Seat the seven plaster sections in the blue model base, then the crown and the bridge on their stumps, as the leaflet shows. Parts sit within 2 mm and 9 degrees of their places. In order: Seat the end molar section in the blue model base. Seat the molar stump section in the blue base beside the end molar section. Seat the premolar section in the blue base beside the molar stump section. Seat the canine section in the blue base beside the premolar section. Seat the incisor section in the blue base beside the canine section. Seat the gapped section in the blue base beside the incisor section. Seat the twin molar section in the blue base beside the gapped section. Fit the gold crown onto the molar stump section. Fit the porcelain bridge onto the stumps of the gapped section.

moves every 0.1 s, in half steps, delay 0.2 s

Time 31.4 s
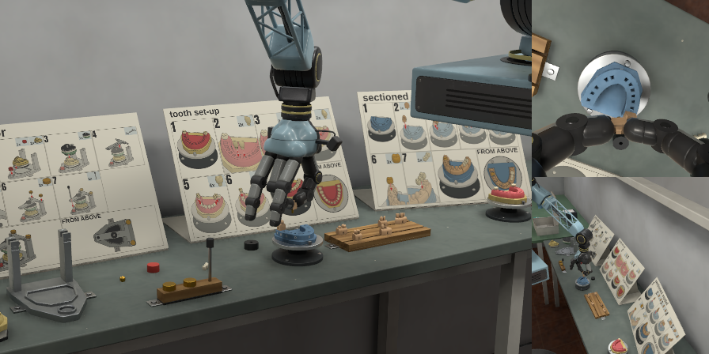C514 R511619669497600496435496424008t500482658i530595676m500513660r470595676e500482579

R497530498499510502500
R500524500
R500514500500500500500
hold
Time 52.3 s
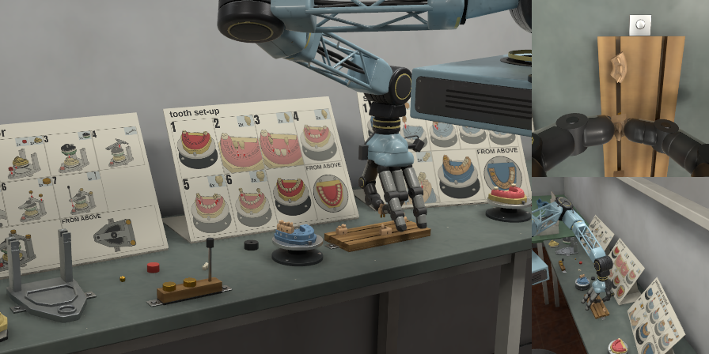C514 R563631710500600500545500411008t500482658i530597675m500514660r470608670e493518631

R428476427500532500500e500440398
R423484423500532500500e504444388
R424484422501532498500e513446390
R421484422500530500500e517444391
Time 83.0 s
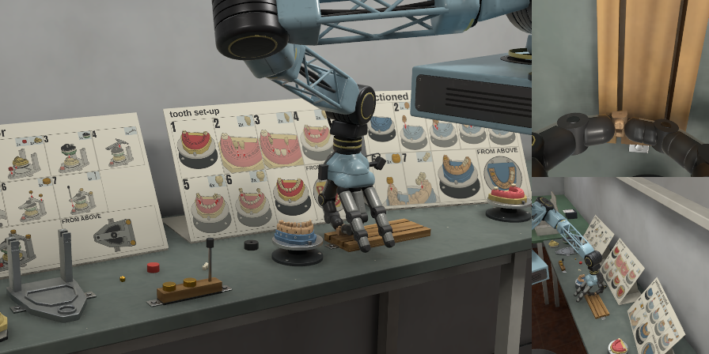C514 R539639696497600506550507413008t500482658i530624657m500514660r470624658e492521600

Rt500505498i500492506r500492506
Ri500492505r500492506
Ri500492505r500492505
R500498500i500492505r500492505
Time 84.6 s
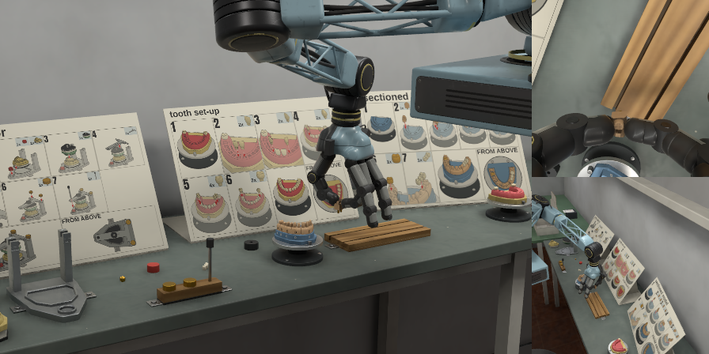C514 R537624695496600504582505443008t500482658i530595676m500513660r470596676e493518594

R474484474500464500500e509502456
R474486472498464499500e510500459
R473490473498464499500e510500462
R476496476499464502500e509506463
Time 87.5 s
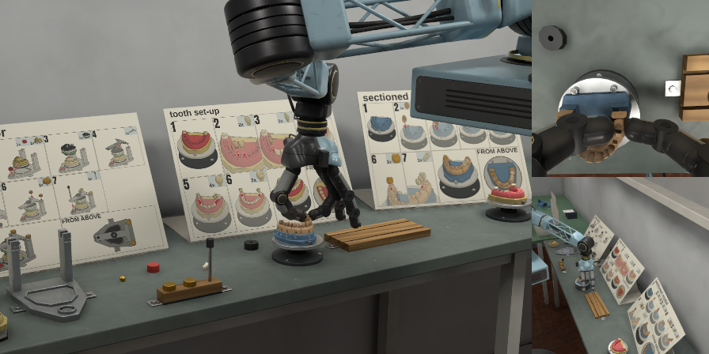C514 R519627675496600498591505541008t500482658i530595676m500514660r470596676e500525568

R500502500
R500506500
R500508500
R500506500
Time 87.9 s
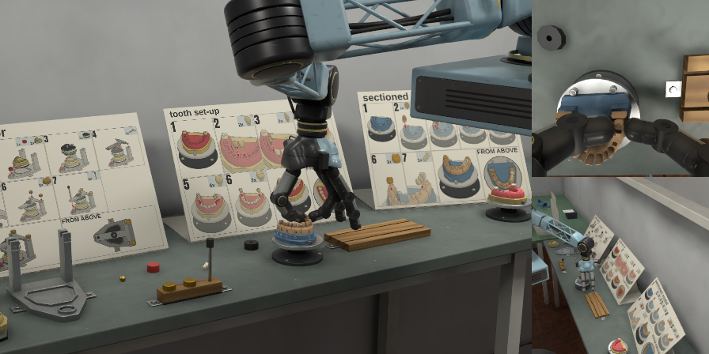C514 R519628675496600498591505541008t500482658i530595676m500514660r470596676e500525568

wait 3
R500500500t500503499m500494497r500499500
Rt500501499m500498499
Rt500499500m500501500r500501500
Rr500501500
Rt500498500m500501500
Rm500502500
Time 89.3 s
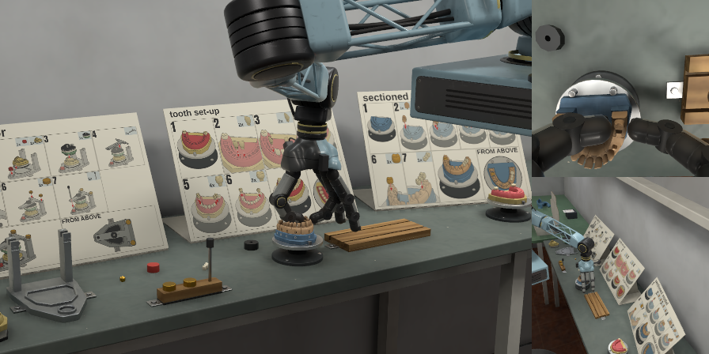C514 R519629675496600498591505541014t500479658i530595676m500517660r470596676e500526569

hold
Rt500499500r500501500
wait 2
R501482498500500503500t500495501i500508496m500503500r500507496e502498494
R501460498501498506500i500514492m500504500r500515491
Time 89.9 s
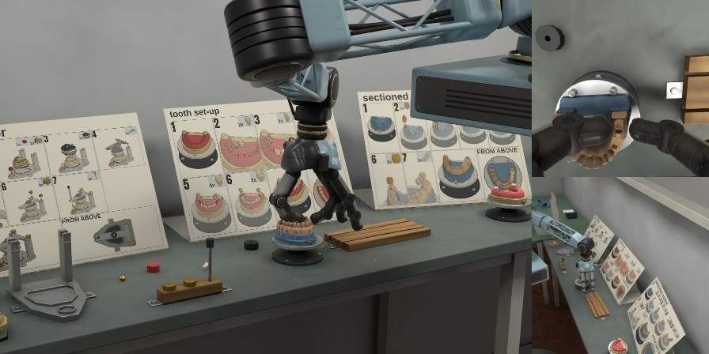C514 R519629675496600498591505541016t500479657i530598674m500518660r470600674e500526569

R501436498502492514500i500516491r500519487
R495424496505488522500t500499500i500514491
R477432487507486526500i500512491r500510492e508460481
R454452474508484529500i500509493r500506495
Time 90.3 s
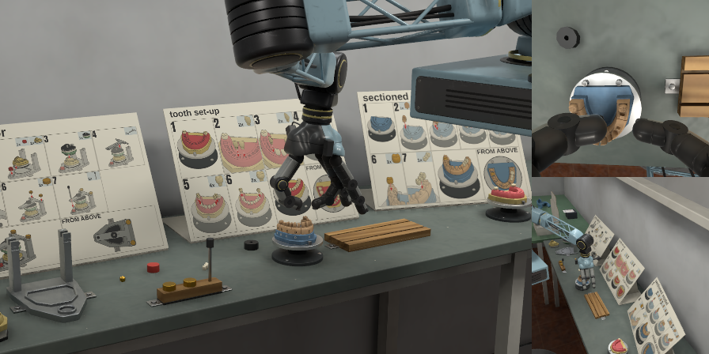C514 R519616675486599500588513546024t500475658i530615665m500522660r470617663e500519567

R431474461508484529500r500504496
R418492452508486529500
R412500450510486529500i500501499r500504496e532502434
R409502451512486530500r500505496
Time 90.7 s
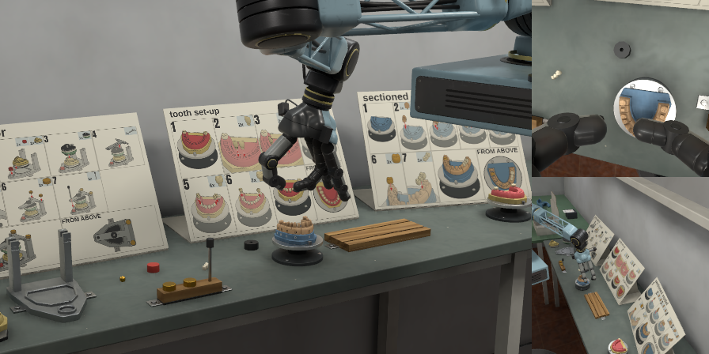C514 R505609667465594503578527557024t500475658i530624657m500522660r470620661e504513557

R410504449512486530500
R410502449512488530500
R410504449515488530500
R410508449515488530500
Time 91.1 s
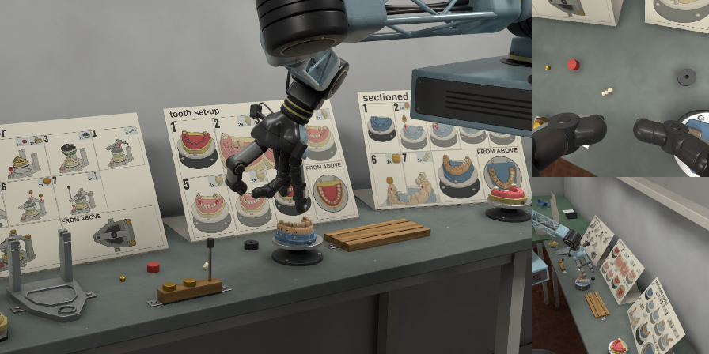C514 R487609658448586505566536566024t500475658i530625657m500522660r470624658e510515546

R412516450515488530500
R412522453515490530500
R416528454516490528500
R426532459514492527500
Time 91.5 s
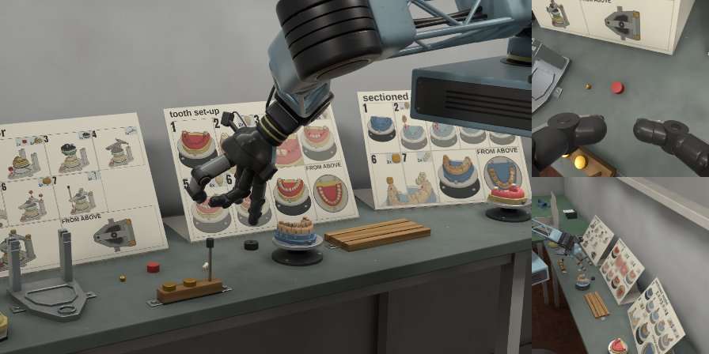C514 R467611647431572508551540576024t500475658i530625657m500522660r470625657e519521534

R445528469511494522500e547578466
R463522479509496515500e532550479
R483512489e512516492
Re502502497
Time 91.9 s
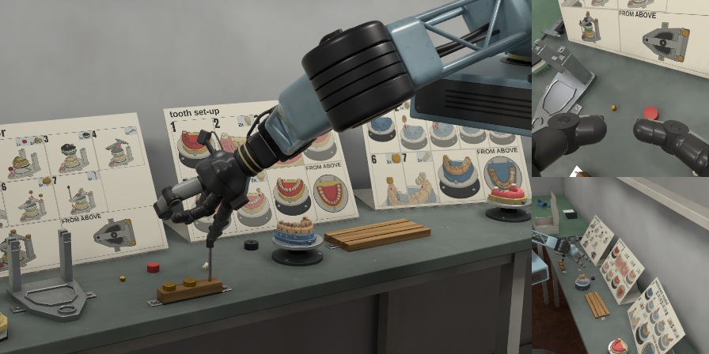C514 R452617639420559510539540583024t500475658i530625657m500522660r470625657e529537526

hold
hold
R490500497488508496500
R479498494477516490500
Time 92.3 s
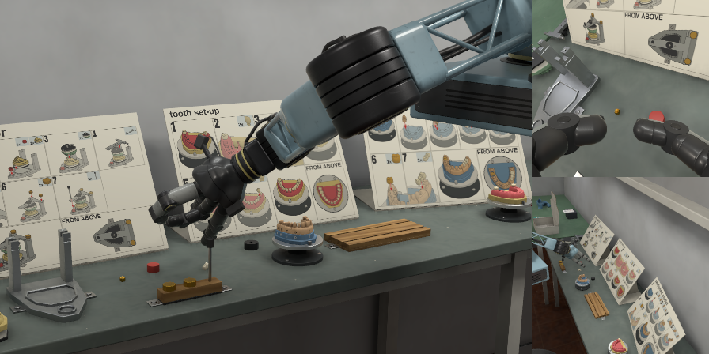C514 R451617638419558510539540583024t500475658i530625657m500522660r470625657e530537525

R472494493473520486500
R475494493474520484500
R475494493474522484500
R475496493474522484500
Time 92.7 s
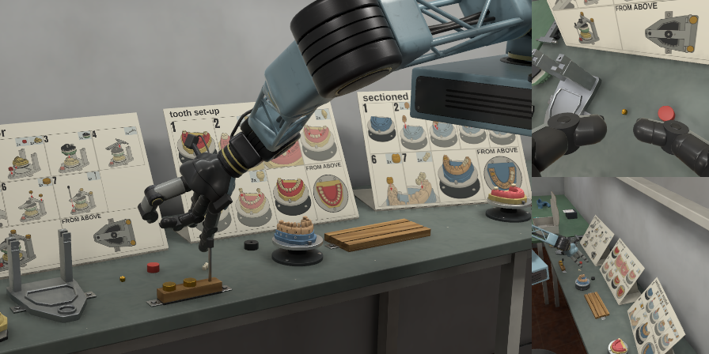C514 R447617637424565509551549571024t500475658i530625657m500522660r470625657e524524529

R478496493474522484500
R478494493477524484500
R479494494477524484500
R479496494477524484500
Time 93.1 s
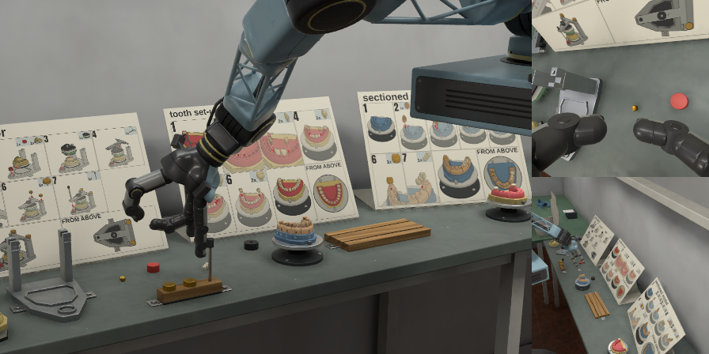C514 R441617636435575508569555547024t500475658i530625657m500522660r470625657e516500539

R481498495478526483500
R482498496480526484500
R484498495480526484500
R484500495480526484500
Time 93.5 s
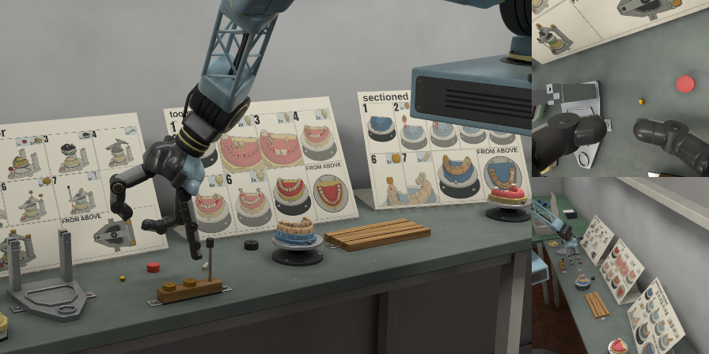C514 R438616635445583507582553524024t500475658i530625657m500522660r470625657e512483551

R485498496482528483500
R485500496482528483500
R485500496484528482500
R487502497485528483500
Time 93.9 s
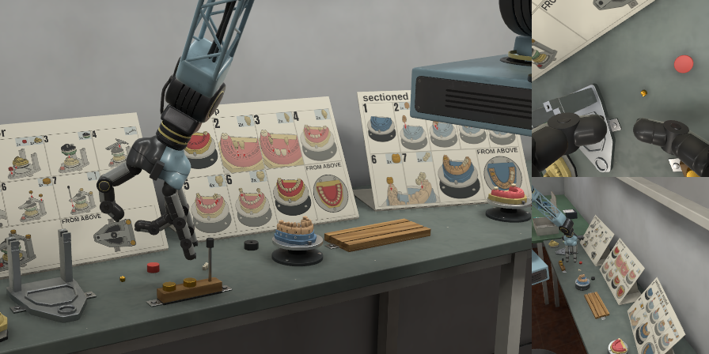C514 R435617634456590505590544498024t500475658i530625657m500522660r470625657e509470565

R488502498485528483500
R490504497485530483500
R491506498487530484500
R496508499488532483500
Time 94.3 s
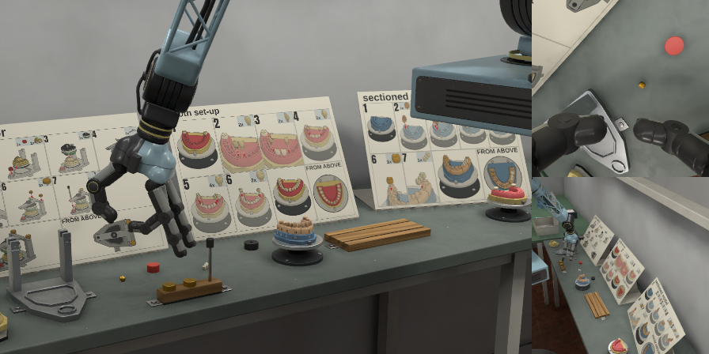C514 R432618633466594503592533477024t500475658i530625657m500522660r470625657e507466574

R496508499488532483500
R494508501491532483500
R497510500491532483500
R500510500492532484500
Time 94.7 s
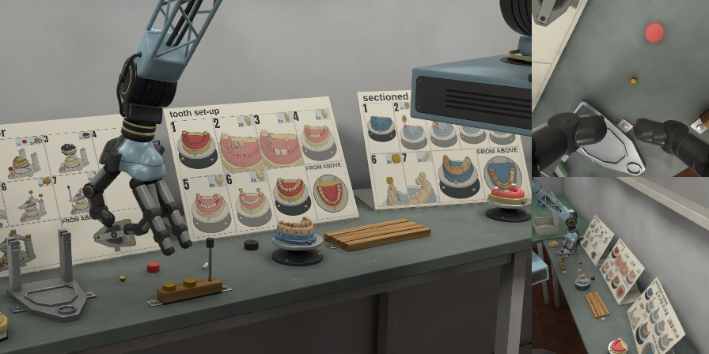C514 R431619633479598501587519454024t500475658i530625657m500522660r470625657e505471573

R499508502495532483500
R499510502495532483500
R497510500495532483500
R499512502497532482500
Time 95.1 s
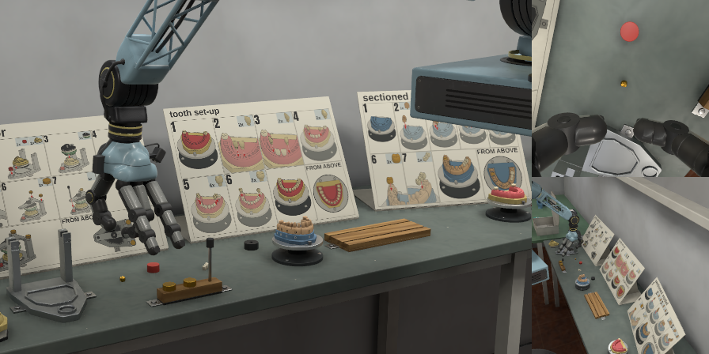C514 R431621633492600500574506433024t500475658i530625657m500522660r470625657e503480571

R499510502497530482500
R499510502498530483500
R499510502499532482500
R499512502499532482500
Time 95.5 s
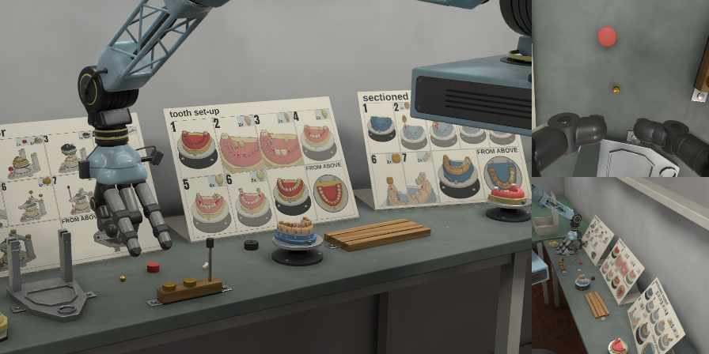C514 R431624633505600498556495418024t500475658i530625657m500522660r470625657e501489571

R499514502501528486500
R499518502502522488500
R500528497501512493500
R502542501
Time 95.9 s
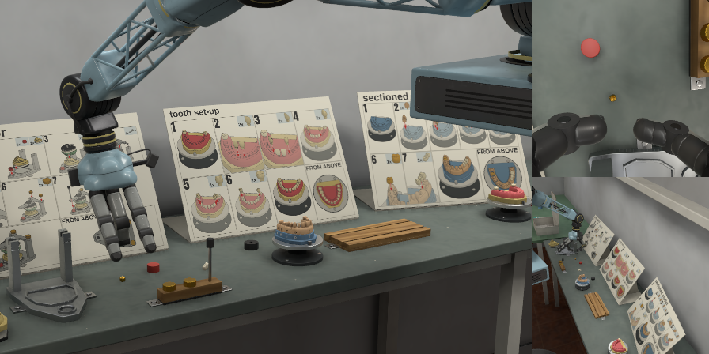C514 R431627633517598496534490406024t500475658i530625657m500522660r470625657e498500575

R502546501
R502538501
R500520500
hold
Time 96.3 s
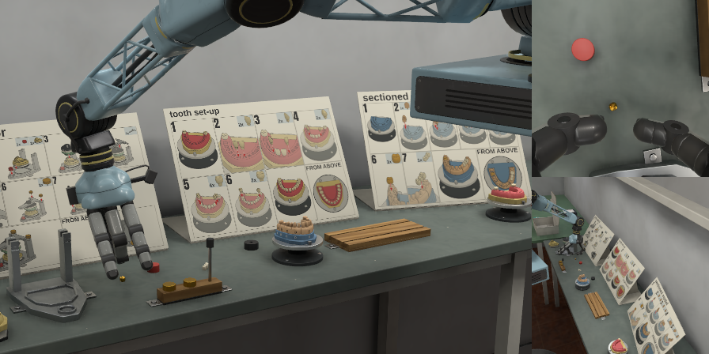C514 R431636633518598496532490406024t500475658i530625657m500522660r470625657e497507577

hold
hold
R500500500
R502502501
R506506505500502500500
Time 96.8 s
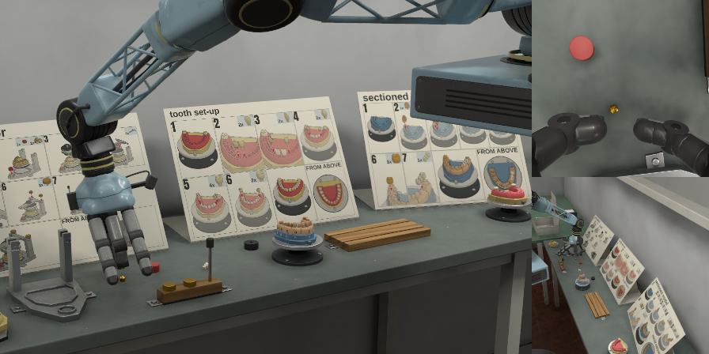C514 R431637633518598496532490406024t500475658i530625657m500522660r470625657e497507577

R510512510
R507520508
R503526502
R500522500
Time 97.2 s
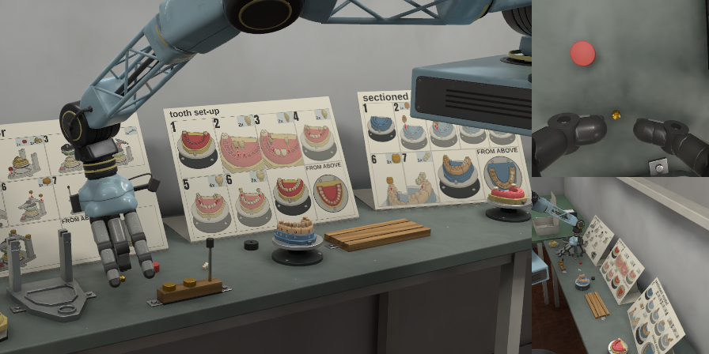C514 R433639635518598495532490406024t500475658i530625657m500522660r470625657e496509578

R500516500
R500514500
R500512500
R500508500
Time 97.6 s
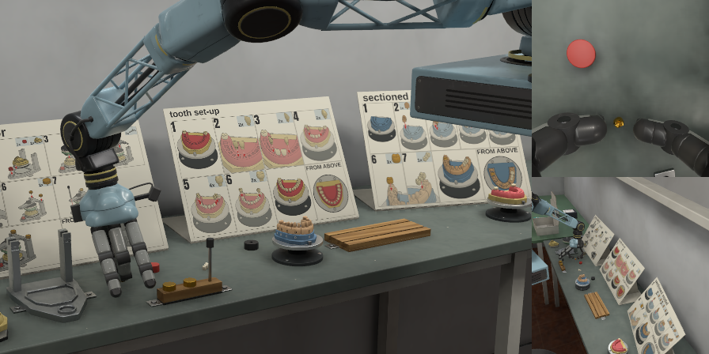C514 R432644634518598496532490406024t500475658i530625657m500522660r470625657e496512579

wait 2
R501500498
R501496498
hold
R500500500
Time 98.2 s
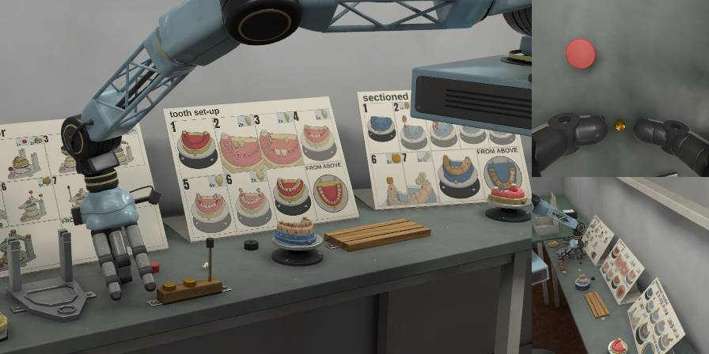C514 R432644635518598496532490406023t500476657i530625657m500522660r470625657e496512579

Rt500502500m500498500
Rt500505500m500495500
Rm500495500
Rt500504500m500495500
Rt500503500m500495500
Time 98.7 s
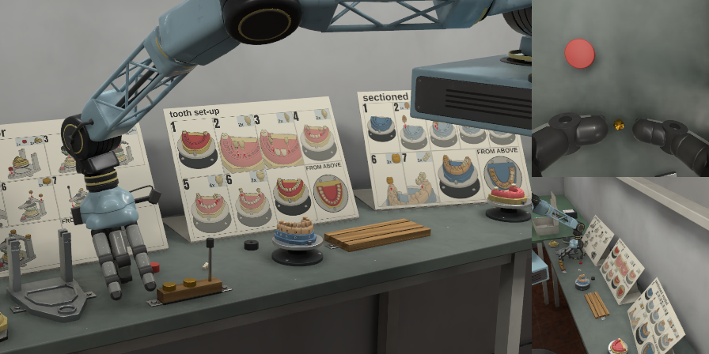C514 R432644634518598496532490406018t500478658i530625657m500519660r470625657e496512579

Rt500503500m500495500
Rt500503500m500495500
Rt500504500m500495500
Rt500504500m500495500
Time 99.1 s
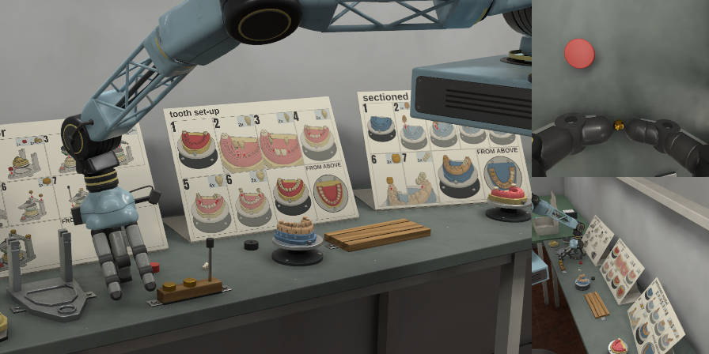C514 R432644634518598496532490406009t500482658i530625657m500514660r470625657e496512579

Rt500500499m500499499
Rt500501498i500497502m500496497r500498502
Rt500502497i500493506m500495496r500494505
Rt500502499i500495504m500497498
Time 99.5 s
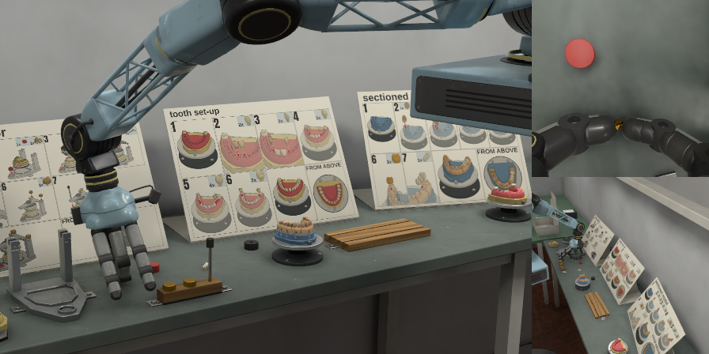C514 R432644634518598496532490406005t500483658i530625657m500511661r470625657e496512579

Rt500500501i500501499m500500501r500500499
Rt500499501i500505496m500502502r500505496
hold
Rt500498501m500503501
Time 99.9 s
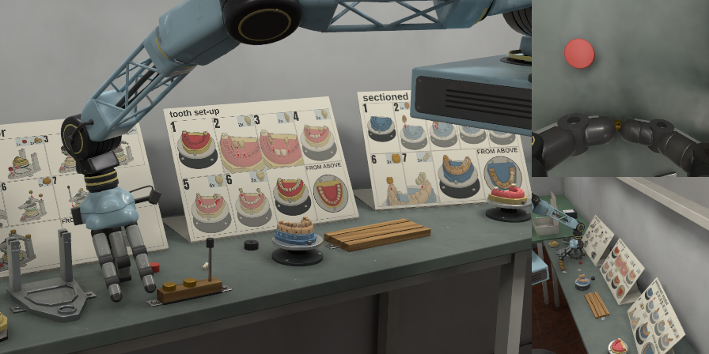C514 R432644634518598496532490406003t500483658i530620661m500510659r470620661e496512579

Rt500497500m500504500
Rt500494500m500508500
Rt500491500m500508500
Rt500493500m500506500
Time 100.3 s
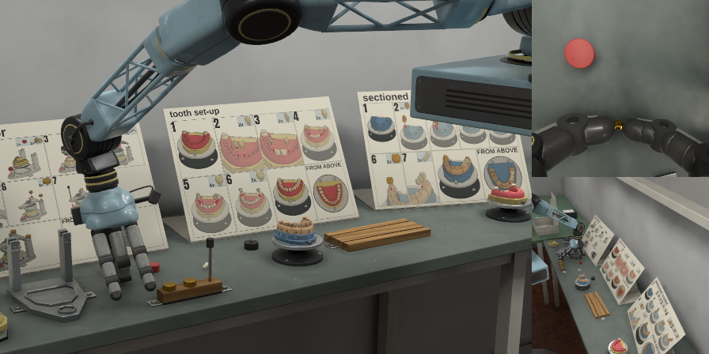C514 R432644634518598496532490406007t500482658i530625657m500513661r470624657e496512579

Rt500495500
Rt500497500
hold
hold
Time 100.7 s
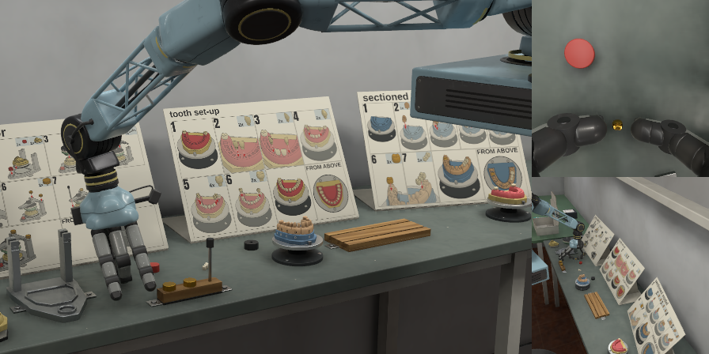C514 R432644634518598496532490406023t500474658i530625657m500521661r470624658e496512579

hold
R499500502
Rt500502500m500498499
Rt500506500m500494499
hold
Rt500505500m500495500
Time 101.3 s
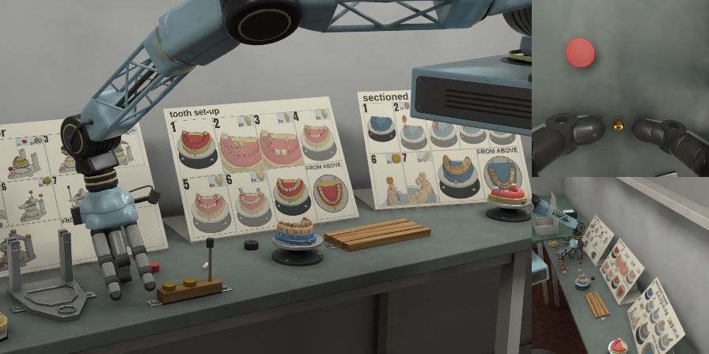C514 R432644634518598496532490406023t500474657i530625657m500520660r470624658e496512579

Rt500504500m500495500
Rm500495500
Rt500504500m500495500
Rt500504500m500495500
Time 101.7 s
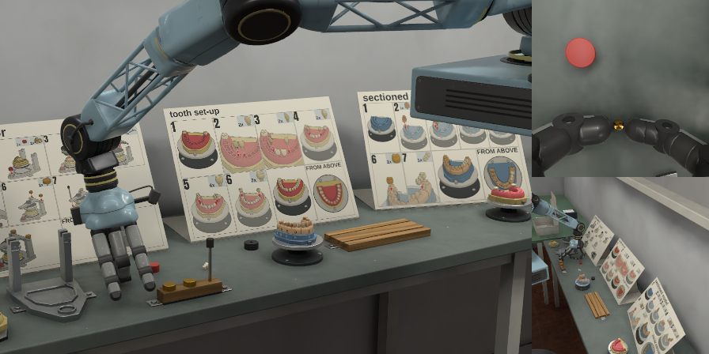C514 R432644634518598496532490406011t500480658i530625657m500514660r470624658e496512579

Rt500505500m500496500
Rt500505500
Rt500501499m500498498r500499500
R500500500t500502497i500496504m500495496r500496503
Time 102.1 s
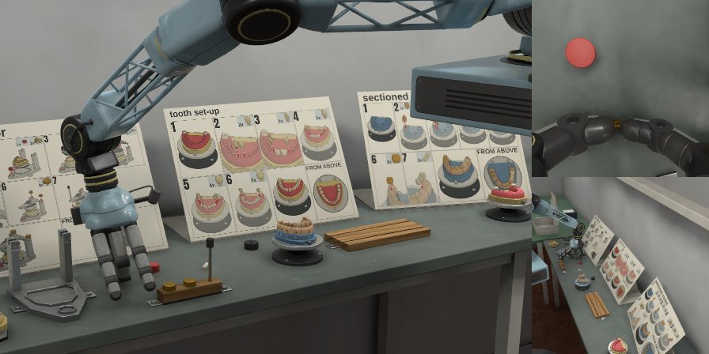C514 R432644634518598496532490406003t500483658i530625657m500509660r470624658e496512579

Ri500492507r500493506
Rt500503498i500491507m500494497r500494504
Ri500492507m500494498r500496503
Ri500494505r500497502
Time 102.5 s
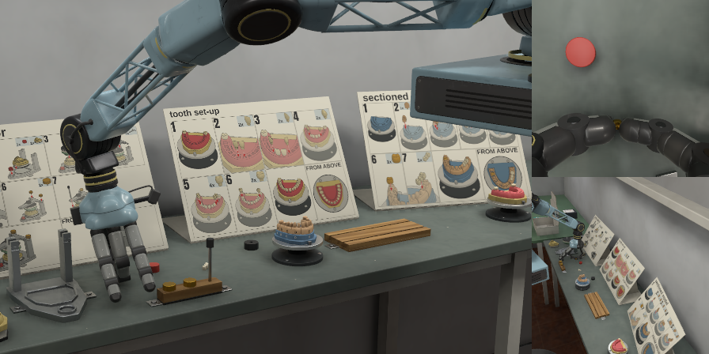C514 R432644634518598496532490406002t500483658i530621660m500509660r470617664e496512579

Ri500492505
Rt500504498i500495503r500501499
R502492501i500499501
R502482501
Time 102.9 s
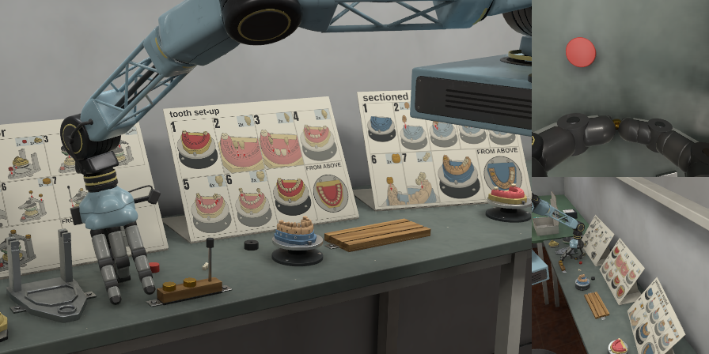C514 R432644634518598496532490406002t500483658i530609670m500508660r470608670e496512579

R500466500
R500454500
R500438500499492502500
R500428500499482502500
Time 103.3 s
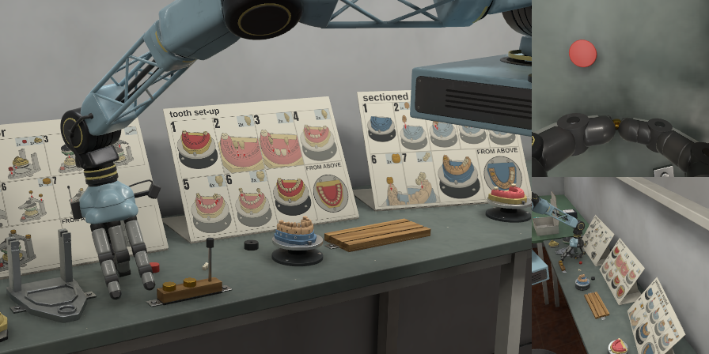C514 R432640635518598495532490406002t500483658i530609670m500508660r470606671e496509578

R503426500499472502500
R504432501499466504500
R512440504499466504500
R522450507498466503500
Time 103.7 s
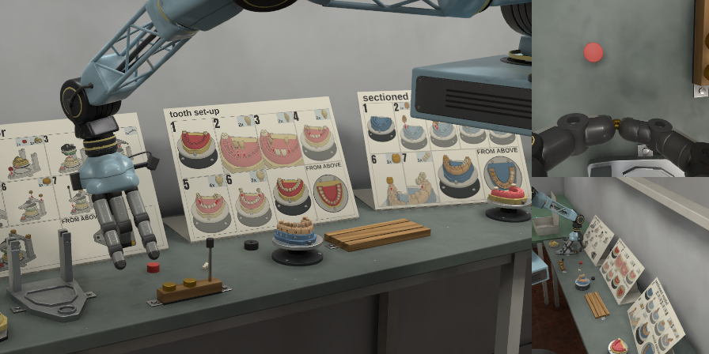C514 R432624635516599497546490412002t500483658i530609669m500508660r470606671e499495574

R533464513500464503500
R540476517500464503500
R551486520500464503500
R557492525500464503500
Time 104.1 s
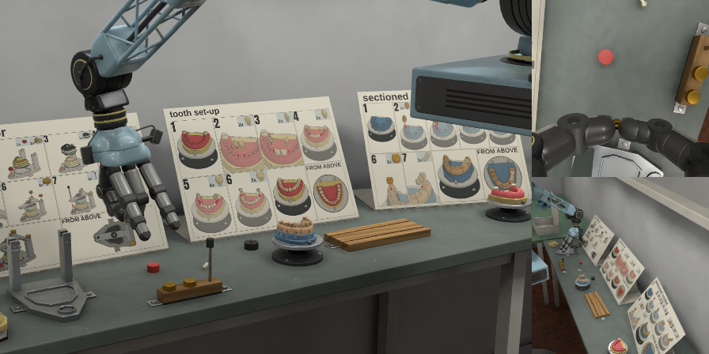C514 R438615637513599500568491427002t500483658i530609669m500508660r470606671e502483571

R563496527502464501500
R564498528502464501500
R564500528502464501500
R564498528502466501500
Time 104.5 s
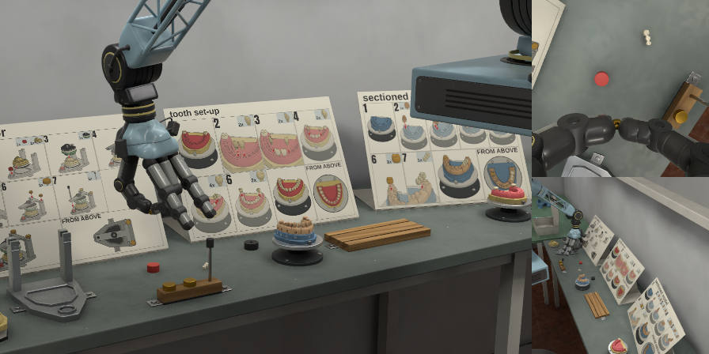C514 R448613641511599503584493446002t500483658i530609669m500508660r470606671e505476571

R566500527502466501500
R566498527503464500500
R566498527501464498500
R564498528503464500500
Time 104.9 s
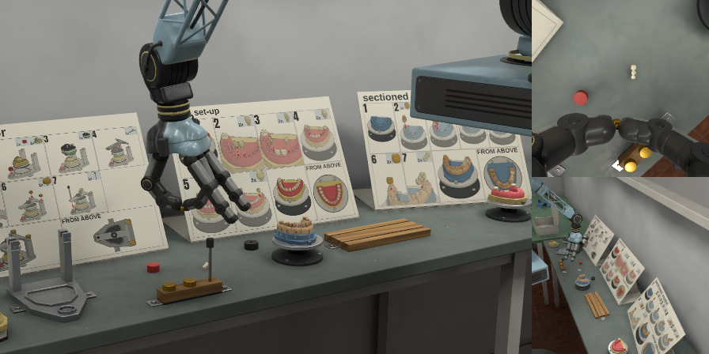C514 R464613648507599507596495473002t500483658i530610669m500508660r470606671e508464575

R564500528503464500500
R564498528503466500500
R564498528503466500500e510460542
R564498528503464500500e511460550
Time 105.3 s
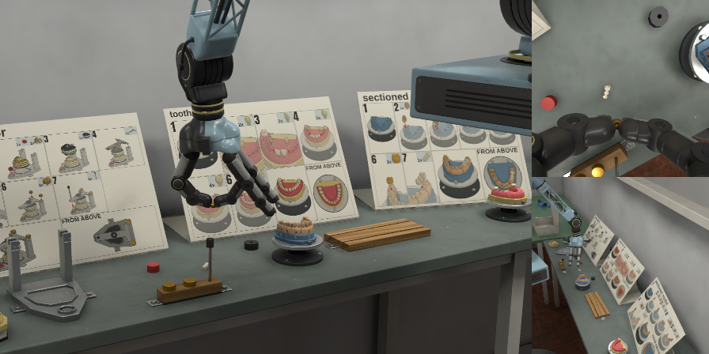C514 R476613654505599510600495497002t500483658i530609669m500508660r470606671e510457581

R566498527504464498500e513458561
R564498528502464497500
R563498527502466497500
R560500524504468498500e518462583
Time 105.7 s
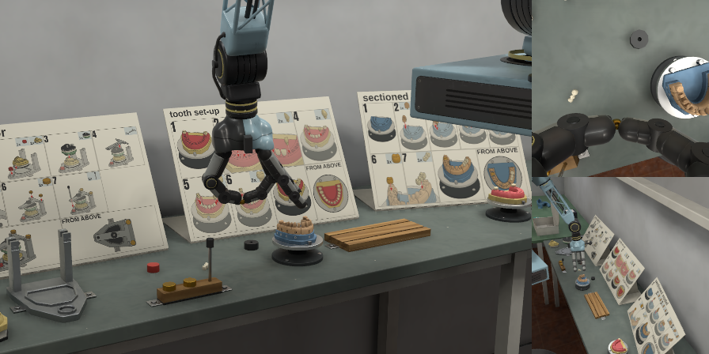C514 R490613660502599513597495524002t500483658i530609669m500508660r470606671e512447593

R549502521504472498500e518468581
R538504517501476498500e519476582
R530506514501478498500e521480589
R524514509502480497500
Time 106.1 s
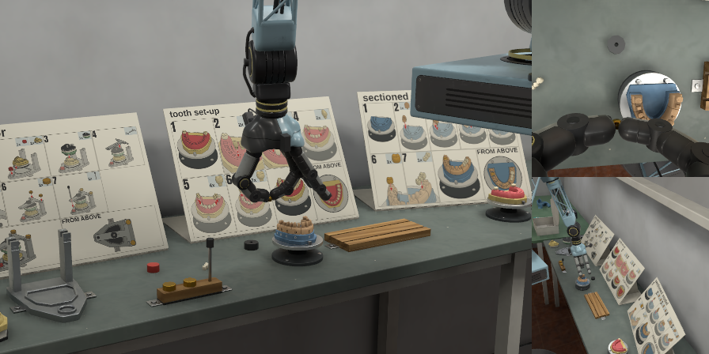C514 R503613665500599517588492547002t500483658i530610669m500508660r470606671e516438612

R516522505501482498500
R509528502501484498500
R506528505502486501500e508514586
R502526501500490500500e505518565
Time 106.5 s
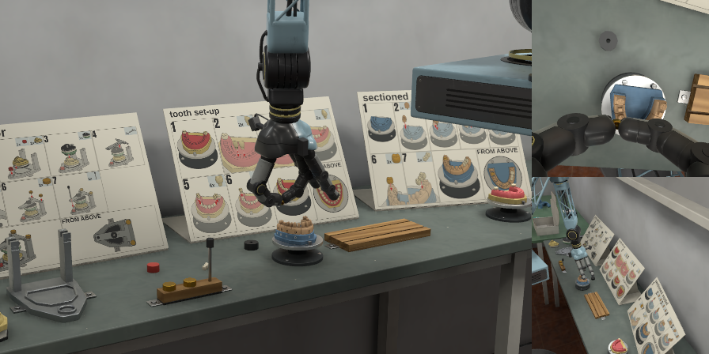C514 R508617667499598518580490559002t500483658i530610669m500508660r470606671e520436630

R498520499e501516544
Re501508521
R500500500500500503500e503500510
Re502500504
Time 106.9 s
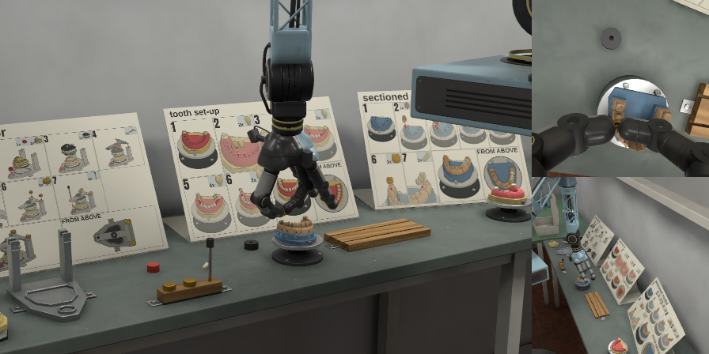C514 R509622667499598519575489565002t500483658i530610669m500508660r470606671e520440643

hold
hold
R502506501e499504507
R504510501e499508514
